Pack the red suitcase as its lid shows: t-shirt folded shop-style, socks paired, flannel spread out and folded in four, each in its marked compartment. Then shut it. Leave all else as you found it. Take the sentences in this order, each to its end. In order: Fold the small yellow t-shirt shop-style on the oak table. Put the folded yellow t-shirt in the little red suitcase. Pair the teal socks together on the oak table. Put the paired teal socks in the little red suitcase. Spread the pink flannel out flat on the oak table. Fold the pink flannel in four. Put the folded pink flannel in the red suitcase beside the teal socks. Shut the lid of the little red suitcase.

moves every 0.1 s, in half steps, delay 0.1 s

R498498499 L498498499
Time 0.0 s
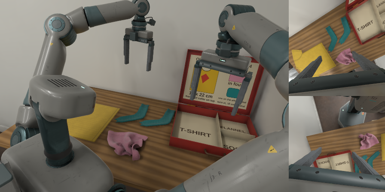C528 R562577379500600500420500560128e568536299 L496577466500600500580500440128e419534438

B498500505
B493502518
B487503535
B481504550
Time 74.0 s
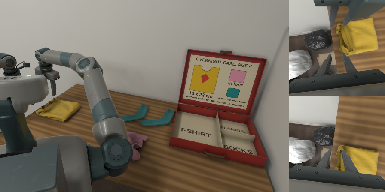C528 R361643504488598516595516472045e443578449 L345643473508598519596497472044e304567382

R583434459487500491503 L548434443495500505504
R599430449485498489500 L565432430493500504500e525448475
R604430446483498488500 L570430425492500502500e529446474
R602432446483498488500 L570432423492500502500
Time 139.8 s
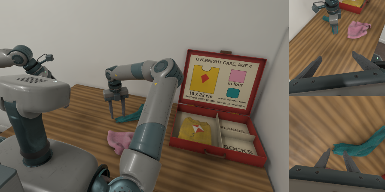C528 R472655467507600502594493532054e526563408 L411618445549585520538499408127e299579410

R506518499
R506526501
R507524502
R504520501
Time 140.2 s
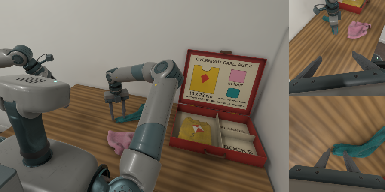C528 R473658467507600502594493533054e526564409 L411618445549585520538499408127e299579410

R502514500
R501512498
R501510498502502500495
R503506497
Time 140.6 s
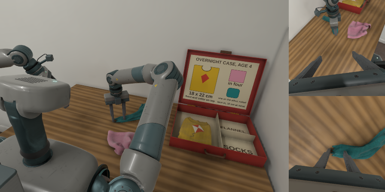C528 R473661468507600502594493532052e527566410 L411618445549585520538499408127e299579410

R506502499501500498492
R508500500
R508500500500500498497
R508500500500500498500
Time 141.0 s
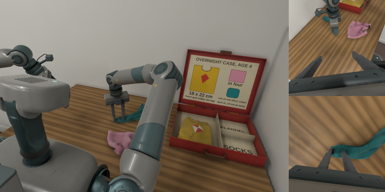C528 R474662468508600503594492532038e527566410 L411618445549585520538499408127e299579410

R508500500501500498494
R508500500
R508500498501500498496
R508500500
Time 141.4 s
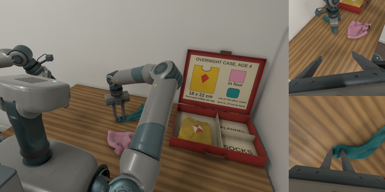C528 R475662468509600503594490532028e527566410 L411618445549585520538499408127e299579410

R508500500501500496495
R508500500501500496500
R508500500501500496496
R508500500503500495500
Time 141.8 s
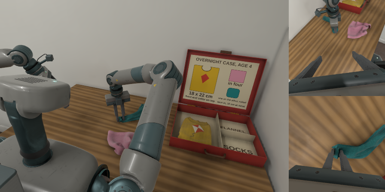C528 R476662468511599504594488532020e526565410 L411618445549585520538499408127e299579410

R508500500502500493494
R506500501502500493500
R506500501502500491493
R508500500503500489493
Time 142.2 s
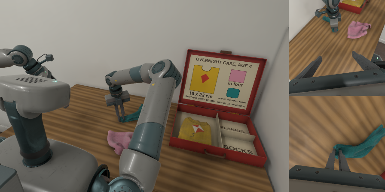C528 R477662469515599505593484532007e524564410 L411618445549585520538499408127e299579410

R511498501505500486500
R508498500505500488500
hold
hold
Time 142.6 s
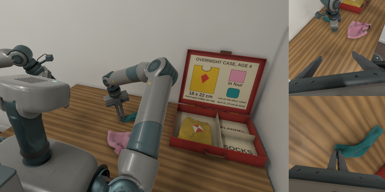C528 R478662469522597507592477531007e521563410 L411618445549585520538499408127e299579410

hold
R504492499496500509500
R506482501493500520500
R511476501490500527500
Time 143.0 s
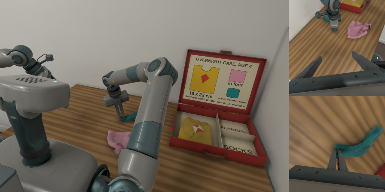C528 R478661469520598507593479531007e521563410 L411618445549585520538499408127e299579410

R513474501491500529500
R513474501491500529500e560522492
R511476501491500531500
R513480503491500531500
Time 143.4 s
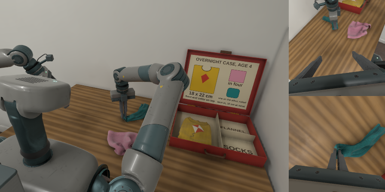C528 R480657470503600501595497532006e532566408 L412618445549585520538499408127e299579410

R515482502489500531500
R517482502489500531500
R515482502491500529500
R511488501495500520500
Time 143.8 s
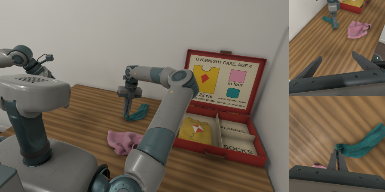C528 R483654471484598494593517532006e542572407 L412618445549585520538499408127e299579410

R504492499497500511500
hold
hold
hold
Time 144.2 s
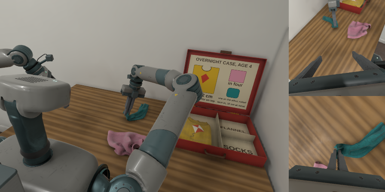C528 R483653471477597492592525531006e547575406 L411618445549585520538499408127e298579410

R506500499497500511500
R510502500493500522500
R516504500491500529500
R517504502489500531500
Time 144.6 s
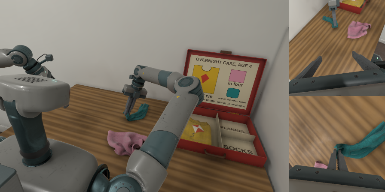C528 R484653471469595490590532530006e549578406 L411618445549585520538499408127e299579410

R515502501490500533500
R513502503490500533500
R513504501489500531490
R511508501489500531500
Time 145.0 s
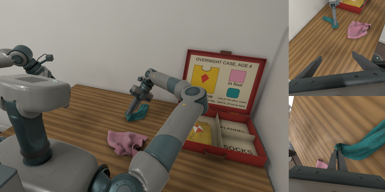C528 R487654472450585483580553527005e557591406 L411618445549585520538499408127e298579410

R508510500491500529500
R508510500491500529500
R508508500491500529500
R508508500491500529500
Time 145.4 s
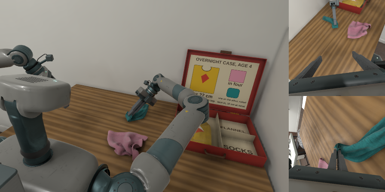C528 R488656472437575479571566524005e560598406 L411618445549585520538499408127e298579410

R506506499
hold
hold
hold
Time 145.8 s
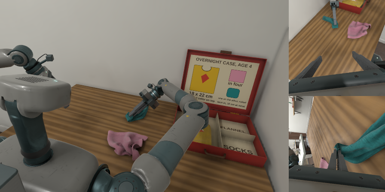C528 R489657473430567476564574522005e561605407 L412618445549585520538499408127e298579410

hold
R506498501502500493500
R511496501505500486500
R513496503508500475500
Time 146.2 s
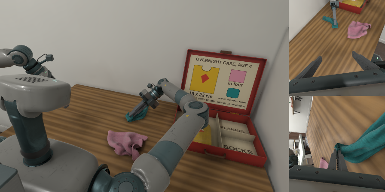C528 R490657473431569477565573522005e561605407 L412618445549585520538499408127e298579410

R513498503511500469500e482442500
R511500501514500464500e479434499
R508502500513500462510e477438499
R508504500515500459508
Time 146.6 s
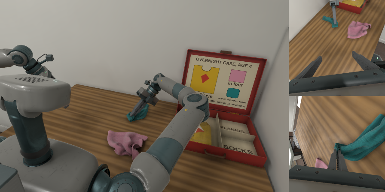C528 R492657473448583482579555527013e558593406 L411618445549585520538499408127e298579410

R510506500514500457506
R510506500514500455500
R511506501514500457511
R511506501514500457500
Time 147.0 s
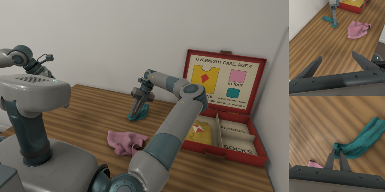C528 R493658474468594489589534530025e555585406 L412618445549585520538499408127e298579410

R513506501515500459509
R513504501515500461500
R513502501514500464510
R513500503512500466500
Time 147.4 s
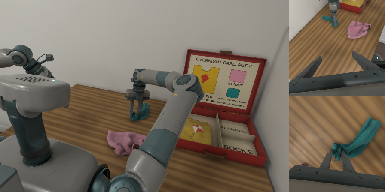C528 R495659475494600498595506532044e546574406 L411618445549585520538499408127e298579410

R513500503509500471500
R511498501505500480500
hold
hold
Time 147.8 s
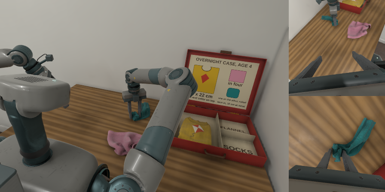C528 R497660475508600502594492532044e540570407 L411618445549585520538499408127e299579410

hold
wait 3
R500488498
R500478498
R500470498e492486494
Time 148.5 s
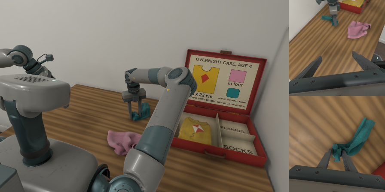C528 R497659475508600502594491532044e540570407 L411618445549585520538499408127e299579410

R499470496502500500503
R490472494
R479472491501500498500
R470472487501500496500
